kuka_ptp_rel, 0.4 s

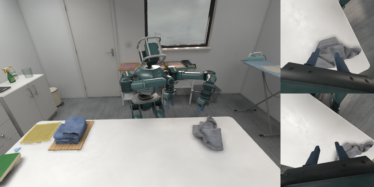R joints 107 9 -90 102 -78 85 -114, 361 60 211, 7 7 -100, -48 88 3, 50. L joints 100 48 -90 91 104 -98 73, 479 240 202, -9 -7 -99, -47 88 -2, 50. Torso joints 293. Base. Camera 1193 -365 803, -86 20 -46, 25 97 -4

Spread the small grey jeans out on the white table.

SET_base({forward -4.1, left 23.3, turn_left 2.64})
